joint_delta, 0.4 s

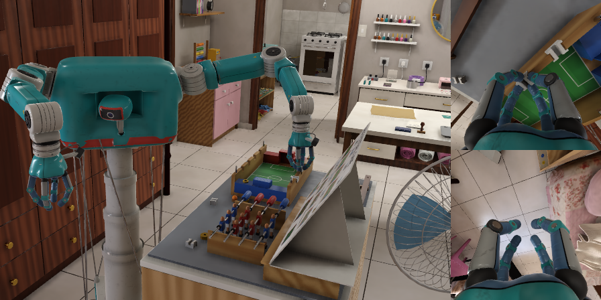R joints 97 27 -98 29 116 -87 31, 633 -220 165, -1 0 -100, 98 -21 -1, 27, tips 0 -20 123, 21 0 123, 0 20 123, -21 0 123. L joints 69 102 -88 98 -80 62 -31, 387 578 99, 10 3 -99, 77 -64 6, 15, tips 0 13 124, 14 0 123, 0 -15 123, -13 0 123. Torso joints 493. Base. Camera 1730 -146 675, -89 30 -33, 30 95 4

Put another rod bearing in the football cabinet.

R499497500494500499498501t500500500i500500500m500501500r500500500 L525458477438537557465485t500493497i493502497m501506497r506502497 B500500500
